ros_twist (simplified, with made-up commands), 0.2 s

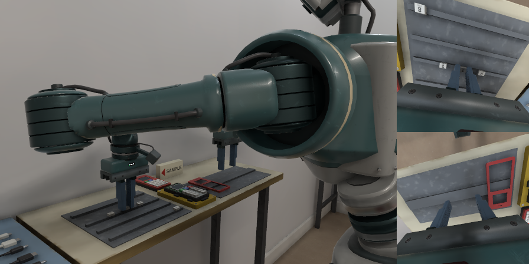R 424 -195 59, 0 0 -100, 0 100 0, 55. L 461 187 26, 0 0 -100, 0 100 0, 14. Base. Camera -149 642 341, 63 -76 -17, -76 -65 2

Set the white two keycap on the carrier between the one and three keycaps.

right_twist: {linear: {x: 0.000, y: 0.000, z: 0.000}, angular: {x: 0.00, y: 0.00, z: 0.00}}
right_gripper: {position: 0.055}
left_twist: {linear: {x: -0.012, y: -0.048, z: 0.100}, angular: {x: 0.00, y: 0.00, z: 0.00}}
left_gripper: {position: 0.010}
cmd_vel: {linear: {x: 0.000, y: 0.000}, angular: {z: 0.00}}
